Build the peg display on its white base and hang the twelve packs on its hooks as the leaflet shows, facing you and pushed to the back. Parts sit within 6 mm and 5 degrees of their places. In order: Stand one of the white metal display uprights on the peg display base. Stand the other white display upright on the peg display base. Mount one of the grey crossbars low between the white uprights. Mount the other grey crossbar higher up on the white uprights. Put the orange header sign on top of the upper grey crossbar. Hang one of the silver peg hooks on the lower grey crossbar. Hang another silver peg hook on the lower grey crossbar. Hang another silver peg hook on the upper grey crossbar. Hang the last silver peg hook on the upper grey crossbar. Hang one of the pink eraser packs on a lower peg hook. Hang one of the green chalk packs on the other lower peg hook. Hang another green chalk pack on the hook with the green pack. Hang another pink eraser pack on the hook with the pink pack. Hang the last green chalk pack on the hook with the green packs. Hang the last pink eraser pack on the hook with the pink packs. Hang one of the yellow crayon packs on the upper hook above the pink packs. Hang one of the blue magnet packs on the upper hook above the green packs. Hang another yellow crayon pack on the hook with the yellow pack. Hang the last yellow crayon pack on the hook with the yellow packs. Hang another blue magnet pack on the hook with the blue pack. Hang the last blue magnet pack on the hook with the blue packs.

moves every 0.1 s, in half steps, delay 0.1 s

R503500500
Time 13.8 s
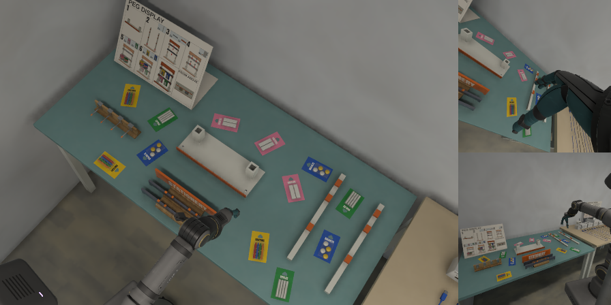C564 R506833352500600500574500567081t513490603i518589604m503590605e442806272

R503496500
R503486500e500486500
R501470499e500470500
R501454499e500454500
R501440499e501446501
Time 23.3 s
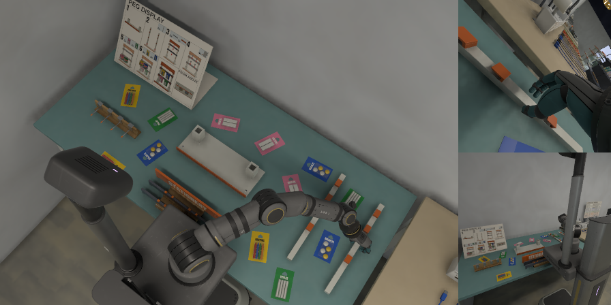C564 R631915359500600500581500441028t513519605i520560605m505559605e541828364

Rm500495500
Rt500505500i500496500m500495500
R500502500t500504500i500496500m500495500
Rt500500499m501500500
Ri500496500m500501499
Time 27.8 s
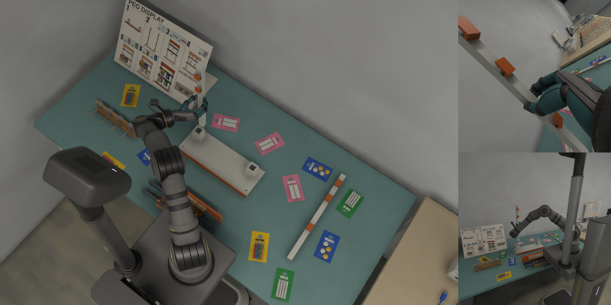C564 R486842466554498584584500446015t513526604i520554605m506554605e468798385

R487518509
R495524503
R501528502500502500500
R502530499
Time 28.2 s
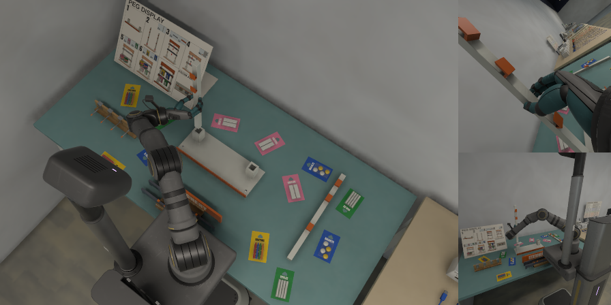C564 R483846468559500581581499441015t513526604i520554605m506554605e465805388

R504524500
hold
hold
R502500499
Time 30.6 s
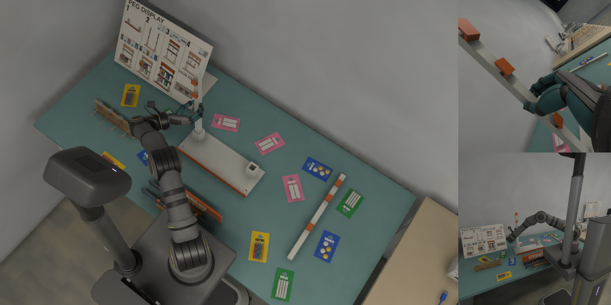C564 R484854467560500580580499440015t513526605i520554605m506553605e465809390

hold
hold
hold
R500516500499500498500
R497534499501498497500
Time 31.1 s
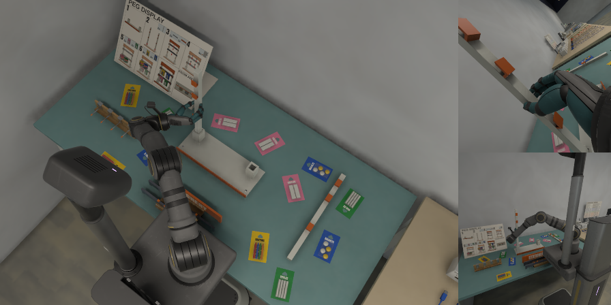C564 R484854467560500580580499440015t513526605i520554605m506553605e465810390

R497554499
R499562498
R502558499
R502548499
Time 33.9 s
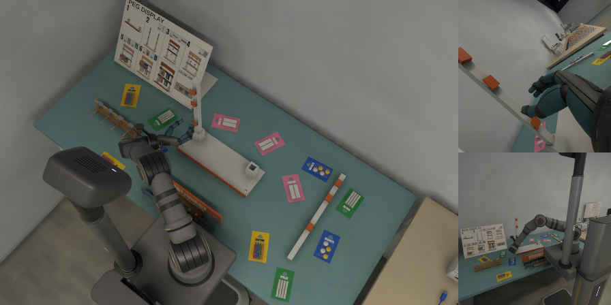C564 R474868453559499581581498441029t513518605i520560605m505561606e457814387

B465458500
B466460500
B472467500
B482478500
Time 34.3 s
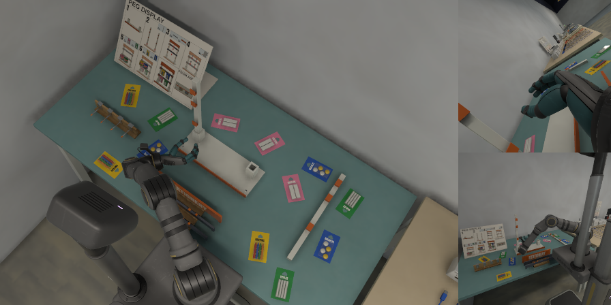C564 R479867432559499581581499441029t513518605i520560605m505561606e462814367

hold
hold
hold
hold
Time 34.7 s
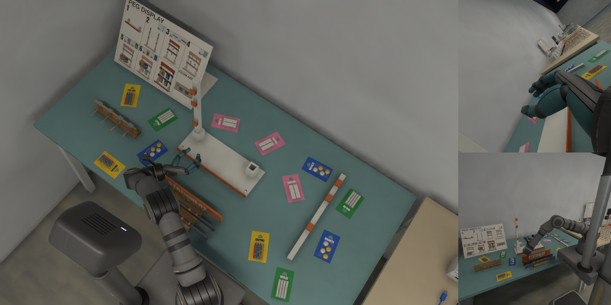C564 R481867426559499581581499441029t513518605i520560605m505561606e464814360

hold
hold
hold
R520506494494504502500m500499500
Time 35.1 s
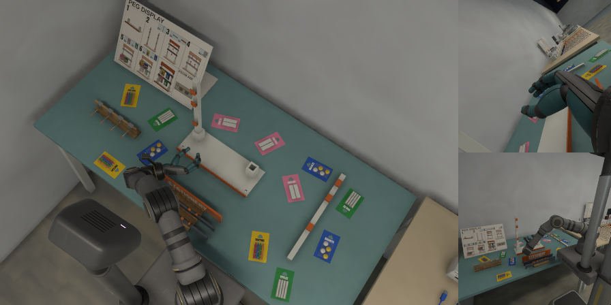C564 R481867426559499581581499441029t513518605i520560605m505561606e464814361

R540512489486508504500
R574526481471518507500
R603536479457526511500
R627548483444534517500
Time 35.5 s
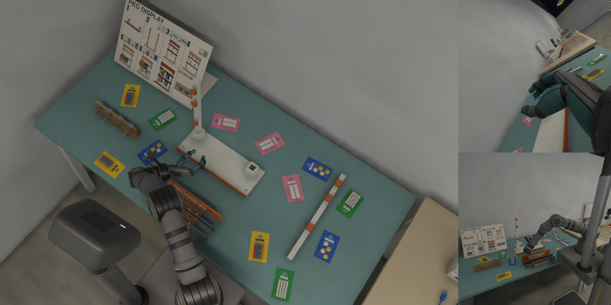C564 R487870424563507577578495437029t513518605i520560605m505560606e466813361

R642556485435538525500
R651560484431540532500
R654560477429538538500
R656558469431534544500
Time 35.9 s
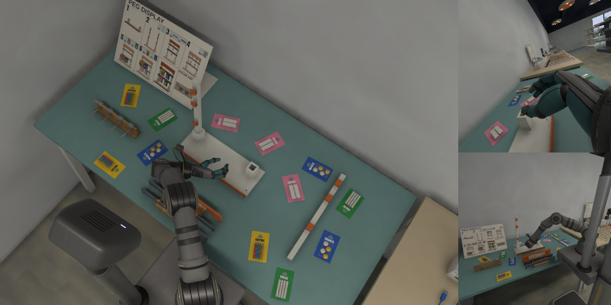C564 R510880421574539555565480427029t513518605i520560605m505560606e477812364

R659556463436530548500
R660552457441526552500
R660550453447520555500
R660546450456514557500
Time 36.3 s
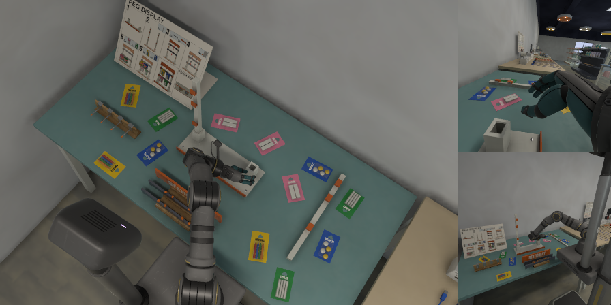C564 R534890415566571523559470425029t513518605i520560605m505560606e493812366

R661542444461508558500
R664538440470502557500
R664534438476498556500
R664532438484492553500
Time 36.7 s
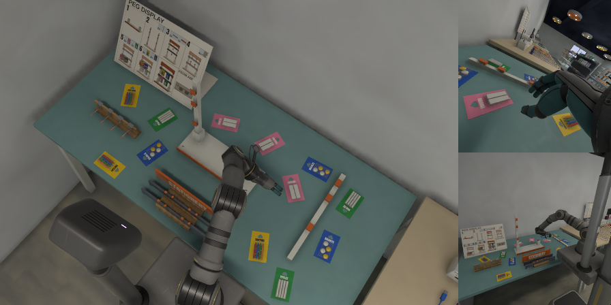C564 R556897407544589504564472428029t513518605i520560605m505560606e511812363

R662528437489488550500
R653524438495482544500
R638520441498480537500
R614520448501480531500
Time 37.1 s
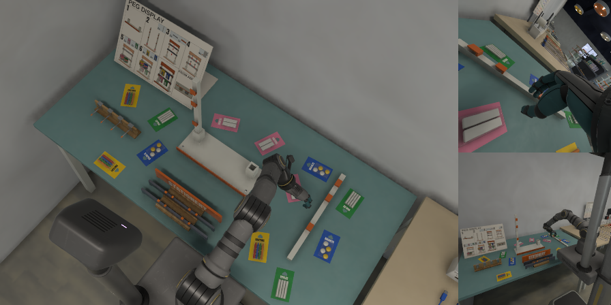C564 R583903396515599498574488434029t513518605i520560605m505560606e527814355

R593522460501482523500
R565524472502486518500
R541524483502490511500
R521516492502494506500
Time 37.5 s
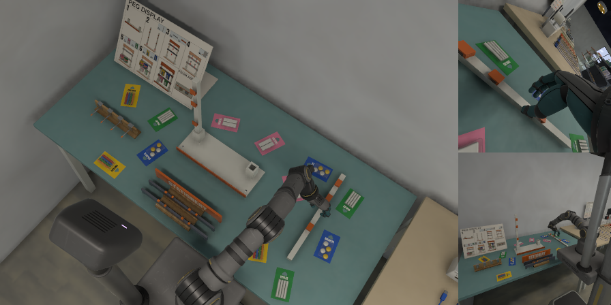C564 R597906389502600499581498441029t513518605i520560605m505560606e537817348

hold
hold
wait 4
R498500501
R497500502
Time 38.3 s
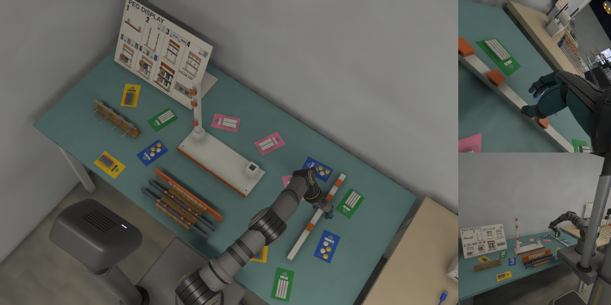C564 R599908389500600500582500443029t513518605i520560605m505560606e538819347

hold
hold
hold
hold
R502520499
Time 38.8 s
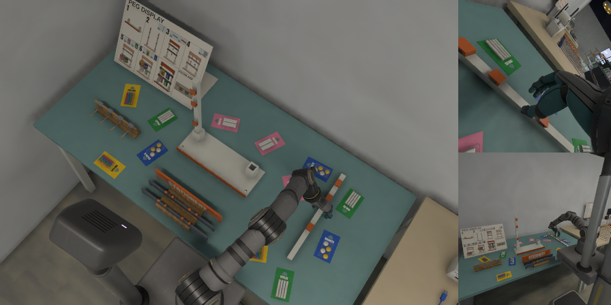C564 R598908389500600500582500443029t513518605i520560605m505560606e538819347

R502542499
R500556500
R500554500t500505500i500497500m500497500
R500538500t500507500i500495500m500494500
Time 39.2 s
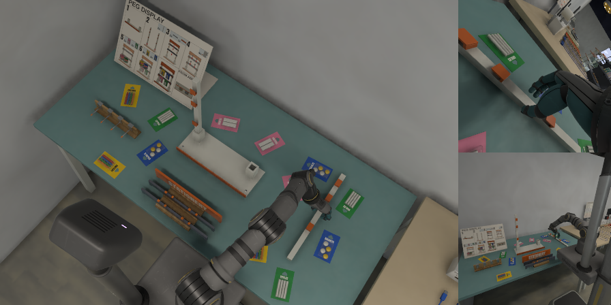C564 R598914389500600500582500443029t513519605i520560605m505560606e539823348

hold
R502510499t500506500i500495500m500494500
Rt500506499i500495500m500499499
Rt500501499i500497500
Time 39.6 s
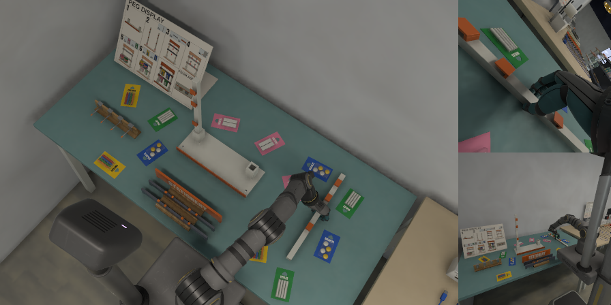C564 R598918389500600500582500443018t513524605i520555605m505554606e539827348

Rt500509497i499497499m500496498
Rt501516495i498494498m500492498
Rt502521493i498491497m500490497
R500490500
R500476500
R497454502501502497500i499491497m499490496
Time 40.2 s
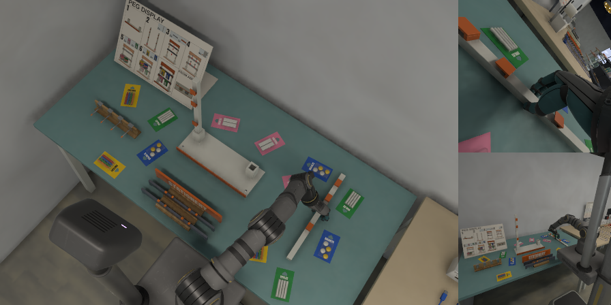C564 R598918389500600500582500443015t513526605i520554605m506554605e539827348

R489436505501502487500e480442506
R472414516504504473500
R449398532511506457500
R425384546519506445500
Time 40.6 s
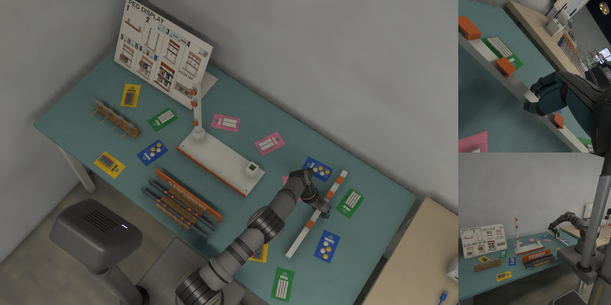C564 R597910390505600500582496442015t513526605i520554605m505553605e536819349

R410380555529506438500
R398378560537504439500
R397382561543502441500
R393384563547498444500
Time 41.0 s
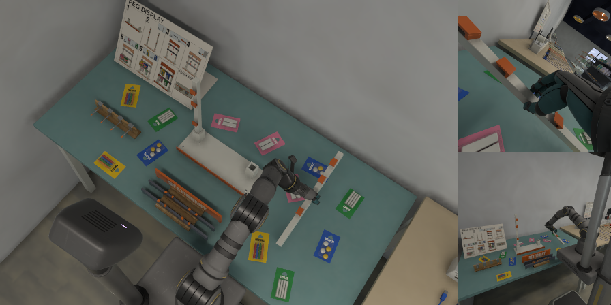C564 R585891398536593513576479438015t513526605i520553605m505553605e523803352

R393386563552494448500
R392388564556492450500
R392390562559490455500
R391394563561488458500
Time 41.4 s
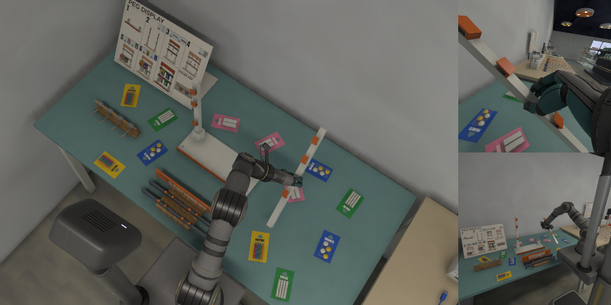C564 R571875408557575533571475434015t513526605i520553605m505553605e509794352

R391396563566484462500
R392402562567482467500
R395410555567478471500
R404426547562478475500
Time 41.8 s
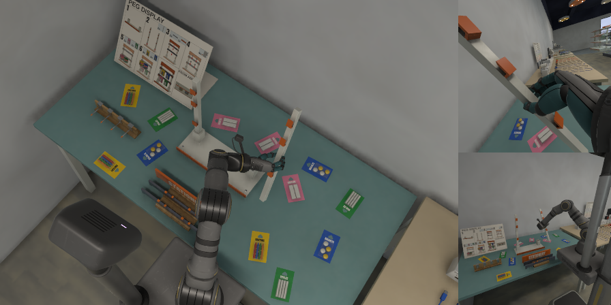C564 R552855420568540561571483432015t513526605i520553605m505553605e499790351

R418444538558478479500
R438468530548480486500
R462492519537484491500
R483514511523490495500
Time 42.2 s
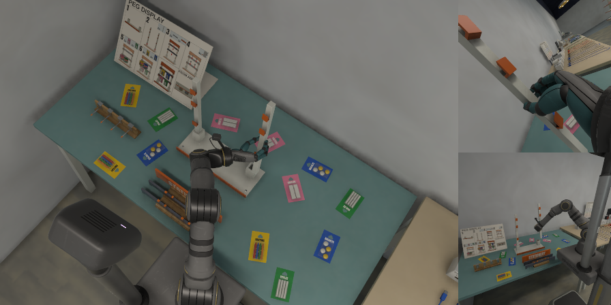C564 R538844428563510577578496437015t513526605i520553605m505553605e493789351

R495526503
R501532502
R502530499
R502524499
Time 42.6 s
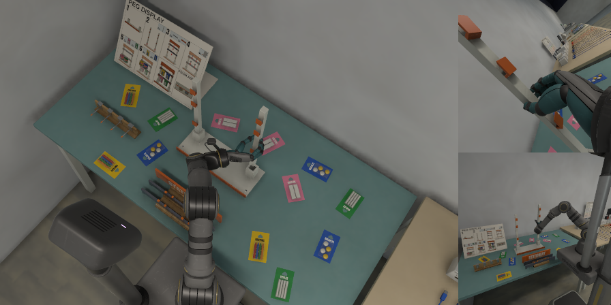C564 R535846429560501580580500440015t513526605i520553605m505553605e492792354

hold
hold
hold
hold
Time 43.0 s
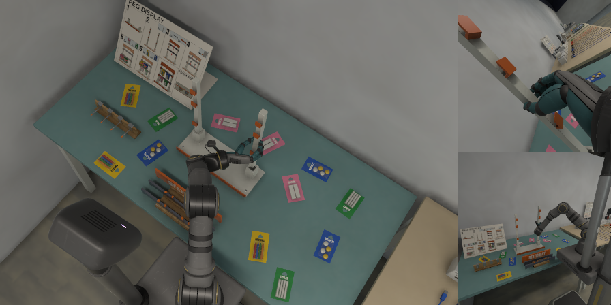C564 R535850429560500580580500440015t513526605i520553605m505553605e492794356

hold
hold
R503500498
hold
R505500497
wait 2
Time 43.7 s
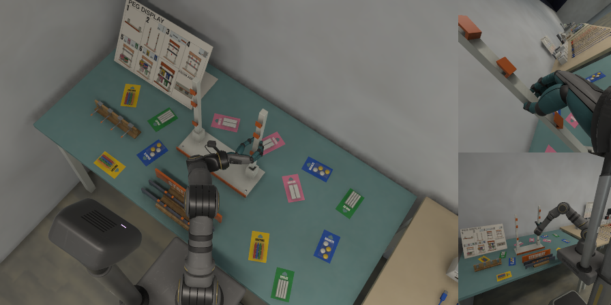C564 R535850429560501580580500440015t513526605i520553605m505553605e492794356

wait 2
R502500499
R502504496
R503508493
R503512493
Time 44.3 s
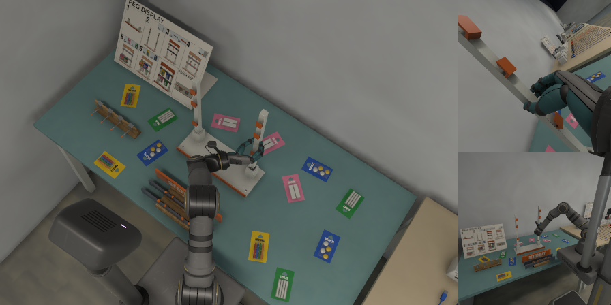C564 R535850429560501580580500440015t513526605i520553605m505553605e492794356

R503514493
R502514496
R502514499
R502514499
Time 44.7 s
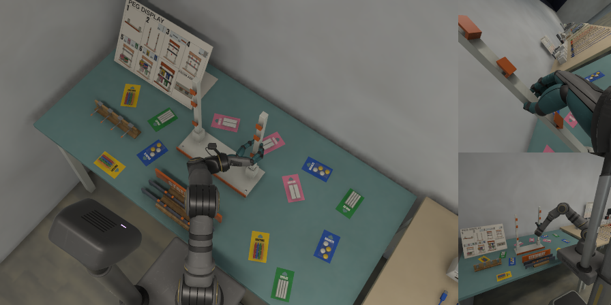C564 R536852428560501580580500440015t513526605i520553605m505553605e492795356

hold
R502506499
hold
hold
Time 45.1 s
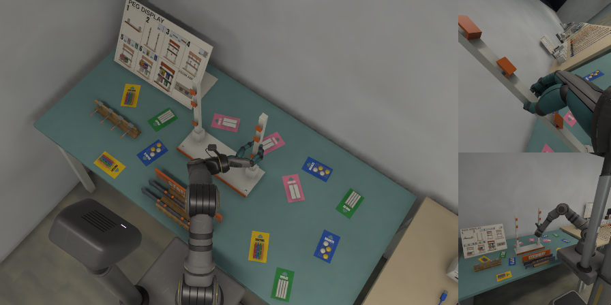C564 R536854428560501580580500440015t513526605i520553605m505553605e492796357

hold
R501516502499498498500
R500534504497498499500
R502554506
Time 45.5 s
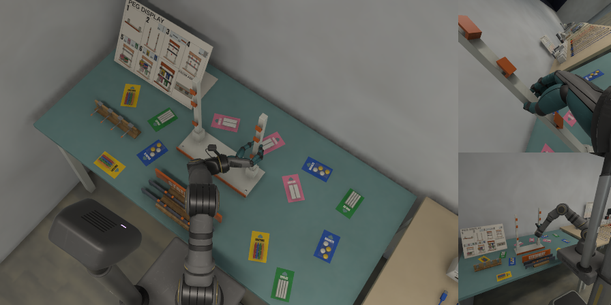C564 R536855428559501580580500441015t513526605i520553605m505553605e492796358

R502562503
R503558501
R502548499
R502530499
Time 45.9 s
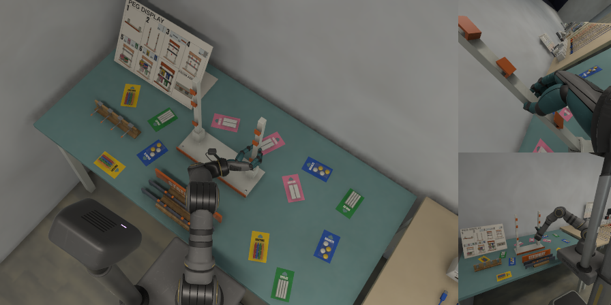C564 R536865429559501581581499441015t513526605i520553605m505553605e492803362

hold
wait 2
R502500499498500501500
hold
hold
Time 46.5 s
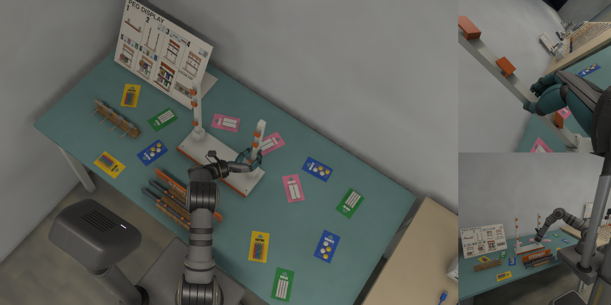C564 R536867429559501581581499441015t513526605i520553605m505553605e492805363

hold
R502502499t500510497i499495498m500495498
R502504499t499500500i500499500m500499500
Rt500499500i500501500m500501500
R501502497t500499500i500502500m500502500
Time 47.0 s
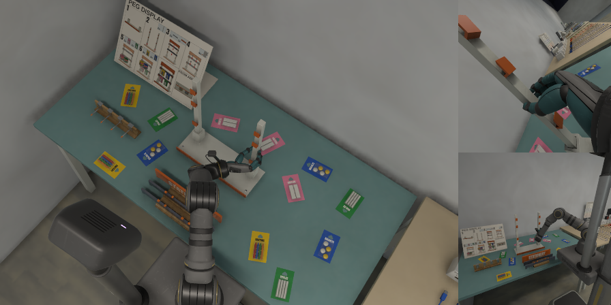C564 R536867429559502581581499441017t513525605i520554605m505554606e492805363

R489498483t500499500i500502500m500502500
R476496466499498498500t500498500i500503500m500503500
R459496448490494499500t500494500i500505500m500505500
R442500440474486500500i500504500
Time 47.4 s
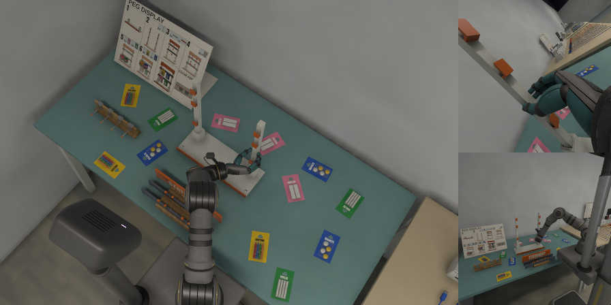C564 R533867426559502581581498442022t513523605i520557605m505557606e492804363

R417512444452476500500t499496500
R393526452430464498500
R374538455416456494500
R367546452409450492500
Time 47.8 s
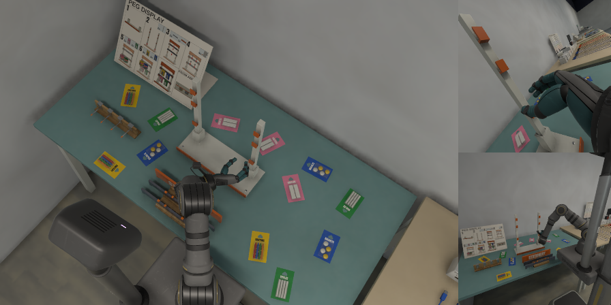C564 R522870419550519585587487452030t513518605i520560605m505560606e488797358

R366548446407448488500
R365552441409446487500t500506500i500497500m500496500
R368554438409442484500i500495500m500494500
R370556434412440485500i500495500
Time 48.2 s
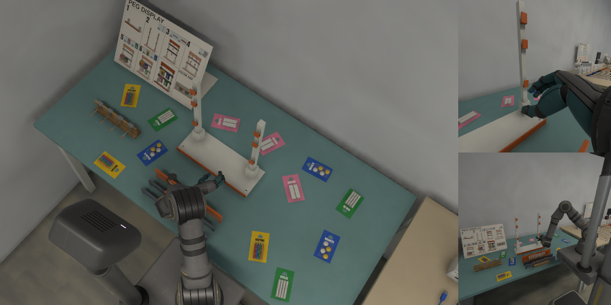C564 R497880409527562574594465495026t513520605i520559605m505559606e483791352

R375556430414436484500t500505499i499498500m500498499
R380558427418434483500t500501500i500498500m500499500
R394556427424436485500m500499500
R409554432432438486500m500499500
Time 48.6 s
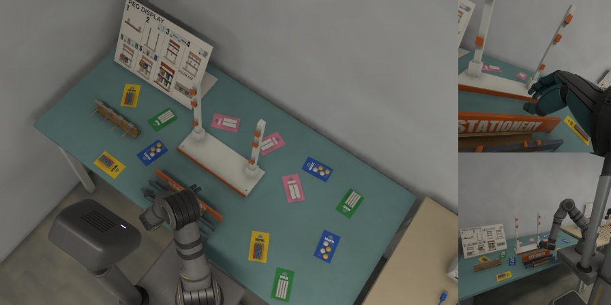C564 R477890397514588545584465542018t513525605i520555605m505555605e479787348

R431550444444446491500i500499500
R450546456455454493500
R470540472467466497500
R482532483477476498500
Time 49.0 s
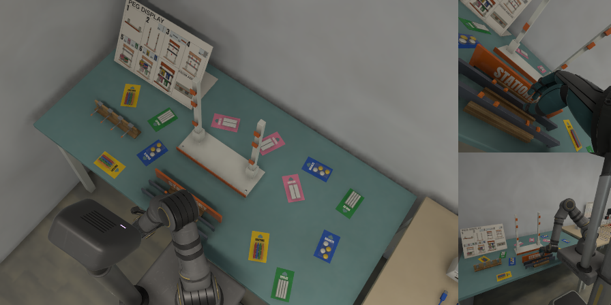C564 R466897388510597522567477571017t513524605i520554605m505554605e478787347

R493520493487486499500
hold
hold
hold
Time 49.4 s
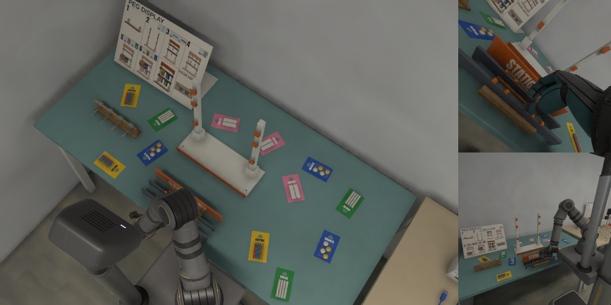C564 R464902386510599513558484580017t513524605i520554605m505554605e478788349

hold
R501512502
R501526502
R501540502
R503546501502500499500
R503544501
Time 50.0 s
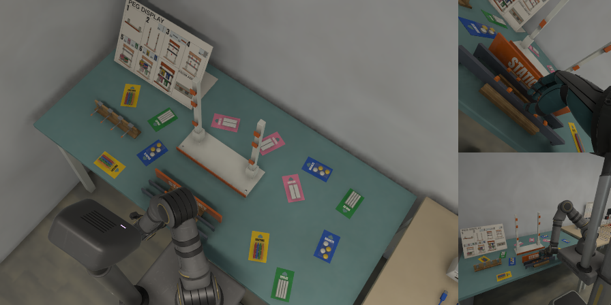C564 R464904386510599513558484580017t513524605i520554605m505554605e477791351

R502536499t500505500i500497500m500497500
R502524499t500507500i500494500m500495500
R502514499m500495500
Rt500507500i500494500m500495500
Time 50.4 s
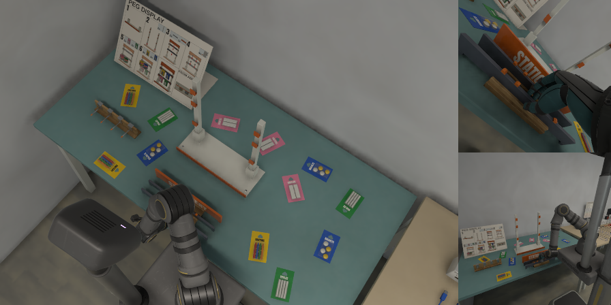C564 R464911386511599514558483580012t513527605i520552606m505552605e474796355

Rt500507500i500494500m500495500
Rt500503499i499498499m500499499
Rt501509496i498495498m500496498
Rt502516493i498492496m500493496
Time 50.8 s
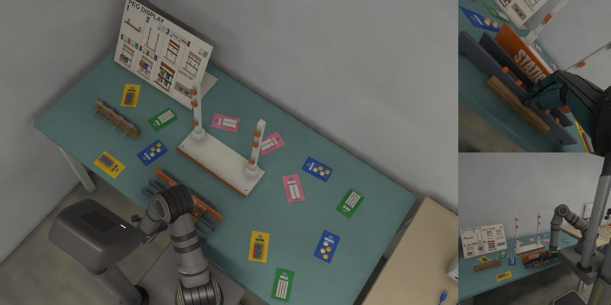C564 R464912386511598514558483579005t512531606i521548607m505549606e474797355

Rt503520491i498490496m499491496
R503490501i498490496
R503476501t502519492i497489496m499491496
R503458501
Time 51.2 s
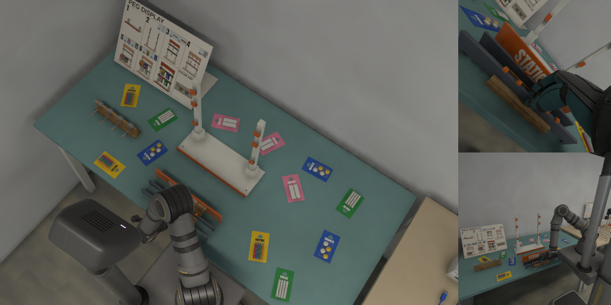C564 R464912386510598514558483580003t513533604i520548606m505548605e474797355

R503446501
R504432510
R509420525501504502500
R522410553503506501500
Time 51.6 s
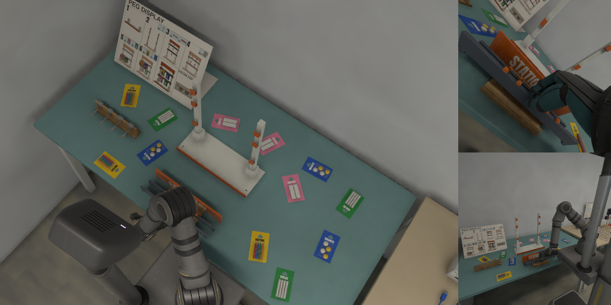C564 R464905386510599514558483580003t512533604i519548606m505548605e477791351

R537406581504508502500
R555410605
R573416617
R585426621
